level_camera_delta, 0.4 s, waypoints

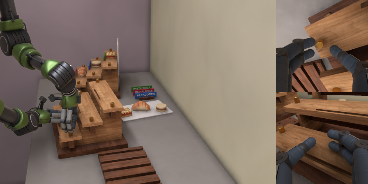R -324 646 1375, 65 26 71, 74 0 -68, 21, tips 0 -20 145, 12 18 147, -12 19 147. L -262 634 1230, -3 99 -10, 22 11 97, 26, tips 0 23 146, 12 -20 146, -12 -20 147. Base. Camera 753, 0 37 93, 100 0 0

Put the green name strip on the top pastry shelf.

R500500500500500500499t500500500i500501500m500500500 L494439569494491491499t500499500i500500500m500500500 B500500500
